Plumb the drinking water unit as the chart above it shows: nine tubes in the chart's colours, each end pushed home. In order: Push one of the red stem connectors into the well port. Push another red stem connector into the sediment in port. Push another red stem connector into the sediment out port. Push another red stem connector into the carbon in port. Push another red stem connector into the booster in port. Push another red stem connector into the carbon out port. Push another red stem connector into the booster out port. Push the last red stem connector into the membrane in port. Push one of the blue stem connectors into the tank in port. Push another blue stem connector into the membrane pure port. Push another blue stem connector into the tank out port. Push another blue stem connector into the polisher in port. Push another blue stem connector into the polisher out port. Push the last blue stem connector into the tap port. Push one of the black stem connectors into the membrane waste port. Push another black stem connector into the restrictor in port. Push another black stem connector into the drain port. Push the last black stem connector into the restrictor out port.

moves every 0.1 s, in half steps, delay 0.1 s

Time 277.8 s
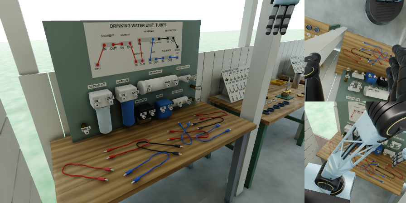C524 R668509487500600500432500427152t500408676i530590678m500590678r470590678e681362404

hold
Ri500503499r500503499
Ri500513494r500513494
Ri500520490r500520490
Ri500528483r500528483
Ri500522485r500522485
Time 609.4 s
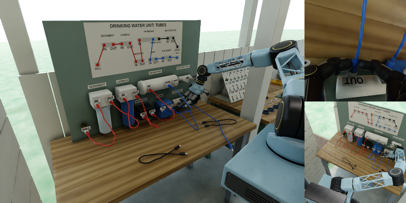C524 R578642556472596503428481433008t500483657i530625656m500514659r470626656e670538472

hold
R496500502
R499500497e504506500
R500502496
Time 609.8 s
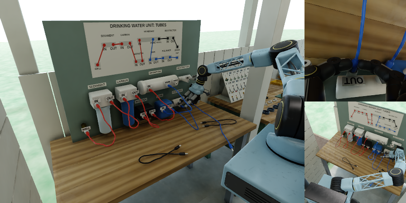C524 R578641555471596503428481433008t500482657i530625656m500514659r470626656e670538472

hold
R499500497
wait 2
Rt500507496m500487493
Rt500500499m500499500
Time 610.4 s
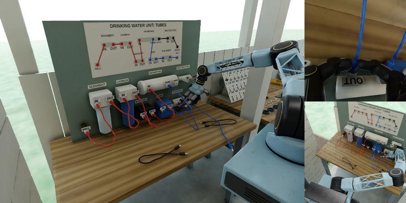C524 R578641555471596503429481433009t500482657i530625656m500514659r470626656e671539472

Rt500499500m500500501
R501502498m500501500
Rt500499500
Rm500501499
Rt500495500m500504499
Rt500493501m500508500r500500501
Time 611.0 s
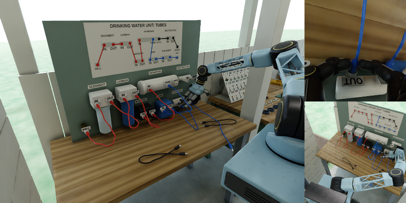C524 R578642555471596503429481433013t500480657i530625656m500516659r470626656e671539471

Rt500493501m500508501
Rt500497501m500504501r500499501
R497498501
Rt500501500
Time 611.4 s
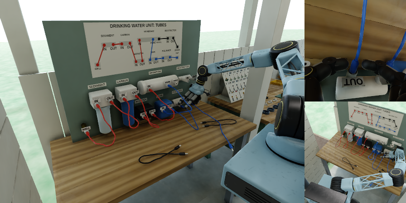C524 R578642555471596503429481433027t500474658i530625656m500524660r470626656e671539471

Ri500499500
hold
hold
R513484482500502500500
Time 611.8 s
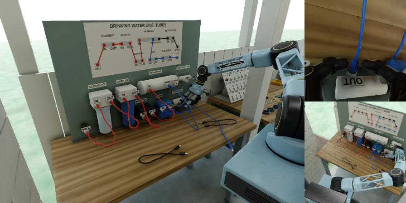C524 R578642555471596503429481433026t500474658i530624657m500524660r470625657e671539472

R529468464500508500500i500501500
R540462442501526498500
R540474431499544497500e538412446
R532488428499558497500e518404448
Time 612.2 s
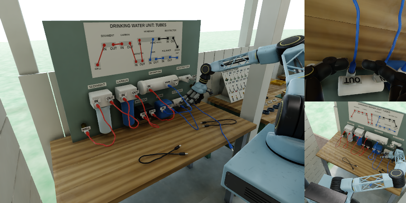C524 R583637549472596506423481438026t500475658i530626656m500524660r470625657e676530466

R529498433499562497500e495402455
R520504440499562497500e470404465
R517506445498560496500e457410471
R516508447498560496500e442414476
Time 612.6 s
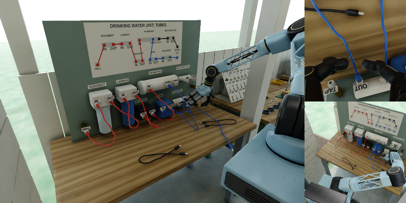C524 R589636535479596516405483475026t500475658i530625657m500524660r470625657e676510457

R515508448498560496500e434420478
R513508447498560496500e427426482
R513508447498560496500e426434483
R515508448498562496500e428442484
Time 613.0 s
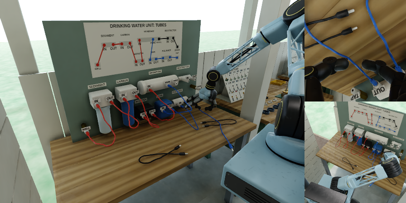C524 R593638523491597522404485523026t500475658i530625657m500524660r470625657e660490451

R514508446497564498500
R514506443495566497500
R516506442495566497500
R517506440495568497500e448472490
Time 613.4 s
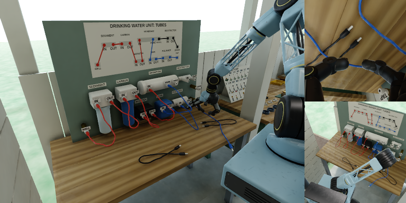C524 R596640512502598521424488563026t500475658i530625657m500524660r470625657e646481448

R518508439494570499500e461478491
R520506440496570500500e466482491
R520506440496570500500e471484490
R519504437496570500500e478486489
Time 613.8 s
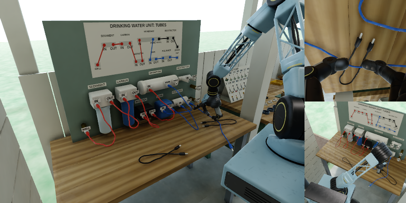C524 R600641501511598516457490590026t500475658i530625657m500524660r470625657e640477446

R521502438493570500500
R521502438495570501500
R523502439495570501500
R523502439496570502500e499486486
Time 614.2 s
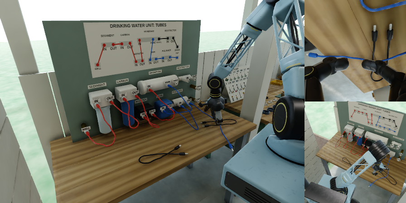C524 R604642489516599506506493600026t500475658i530625657m500524660r470625657e636474443

R524502437495570504500
R526500438495570504500
R527498437495568504500
R527498437497568505500e513484475
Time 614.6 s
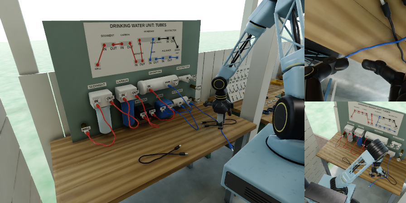C524 R609642476514599496553496584026t500475658i530625657m500524660r470625657e635471439

R526500438498568503500e516484474
R525502440498566503500
R523506443498562503500
R522512448500556504500
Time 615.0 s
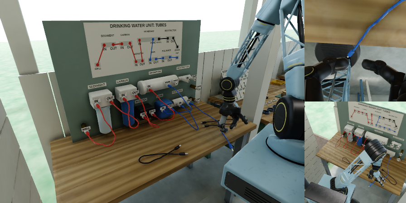C524 R615642461507599489589499545026t500475658i530625657m500524660r470625657e637466433

R516524458500544504500
R512534472501530503500
R507526485500514500500
R503512495500504500500
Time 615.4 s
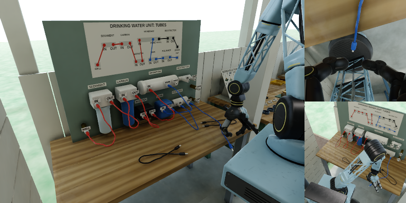C524 R618647454501599488598501518026t500475658i530625657m500524660r470625657e637468435

hold
R500498500
hold
R497508501503500499500
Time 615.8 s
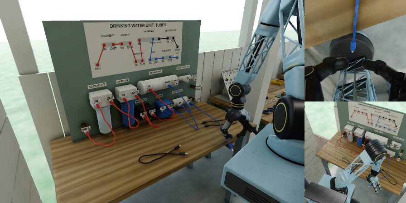C524 R618648454501599488598501517026t500475658i530625657m500524660r470625657e637468436

R497524505511504502500e470510519
R495536509515506502500e446514531
R495536509516506500500e432514531
R496528507513504501500e419514526
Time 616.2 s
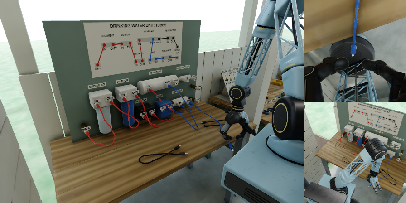C524 R617653455500600494599501515026t500475658i530625657m500524660r470625657e629471441

R495524504512504500500
R497524505512504500500
R497526505510502499500e412524526
R499528506e422530528
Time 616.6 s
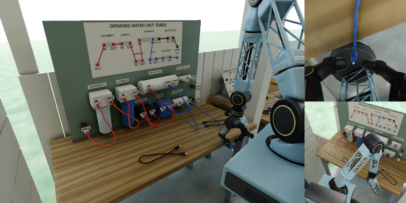C524 R617658456499600502599501512026t500475658i530625657m500524660r470625657e613474446

R498530503e436532529
R499530502503502499500e453532528
R502522501e469524521
R502510501501500498500
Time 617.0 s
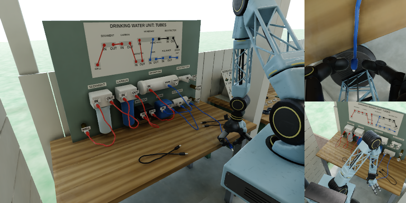C524 R616663457499600504599501511026t500475658i530625657m500524660r470625657e605479450

hold
hold
hold
Rt500503500m500497500
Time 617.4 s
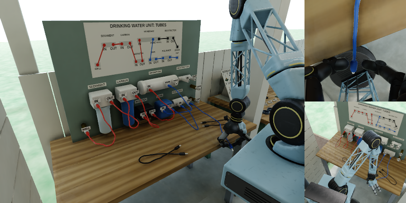C524 R617665457500600504599500511026t500475658i530625657m500524660r470625657e603481451

Rt500505500m500495500
hold
Rt500504500m500495500
Rt500503500m500495500
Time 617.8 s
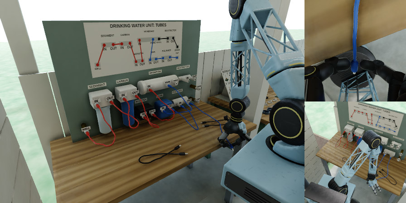C524 R617665457500600504599500511017t500479658i530625657m500519660r470625657e603481451

Rt500503500m500495500
Rt500499500m500499500
Rt500504497i500498502m500491495r500497503
Rt500510493i500495505m500482489r500493506
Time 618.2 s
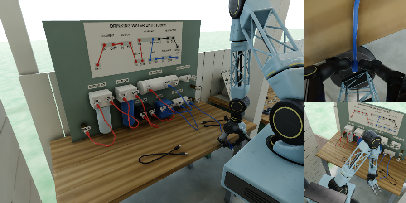C524 R617665457500600504599500511013t500480658i530625657m500516660r470625657e603481451

Rt500516490i500491508m500476484r500493506
Rt500515491i500491507m500478486r500492506
Rt500516491i500492506m500477486r500492506
Rt500516492i500492506r500492506
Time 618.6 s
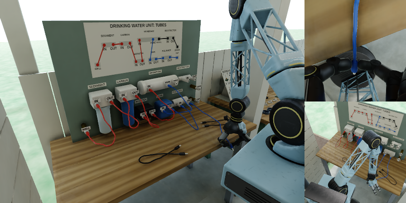C524 R617665457500600504599500511009t500482656i530615665m500514658r470616664e603481451

Ri500492505r500492505
Ri500492505r500492505
Ri500508494r500508494
Ri500514490r500515489
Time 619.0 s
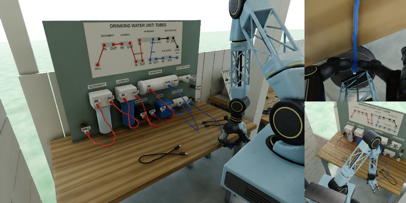C524 R617665457500600504599500511009t500482657i530608670m500514659r470608669e603481451

Ri500514490
Ri500510491r500511491
Ri500507494
Ri500505495
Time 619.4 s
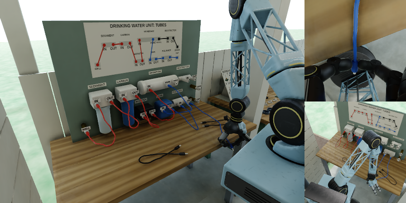C524 R617665457500600504599500511009t500482657i530621660m500514659r470624657e603481451

hold
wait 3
R500472500500496500500
R501446503500492500500
R505440508498482499500
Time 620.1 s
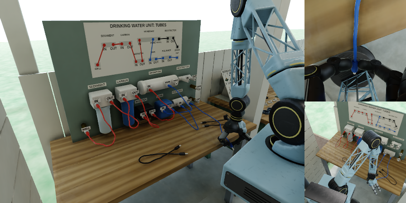C524 R616661457500600504599500513009t500482657i530622659m500514659r470626656e604479450

R505456510498474499500
R505464515497468498500
R505464515497466498500
R509460520497456498500e587478461
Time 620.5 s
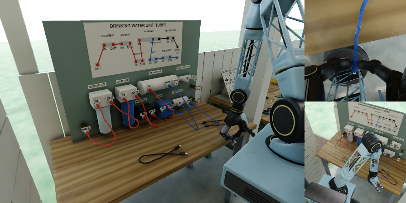C524 R617652459501600503595498531009t500482657i530622659m500514659r470626656e618469440

R509460524498446496500e572480462
R509458524496438495500e565482462
R510458527498436496500e561486465
R511460528499434495500e557488467
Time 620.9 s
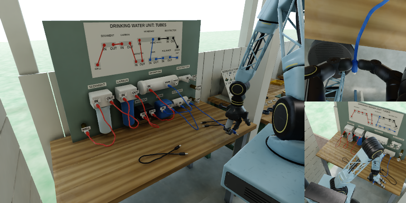C524 R619643465503600502572496569009t500482657i530622659m500514659r470626656e636464430

R511462528499432495500e551490470
R510462530500430493500e541492471
R510464530501430494500
R509468531501430494500
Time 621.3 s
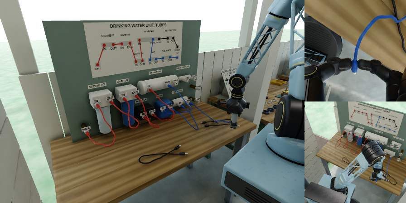C524 R621636470506600504536494593009t500482657i530622659m500514659r470626656e643463426

R510470534503430495500
R508472540504430493500
R508474540506430494500
R506478544507432497500
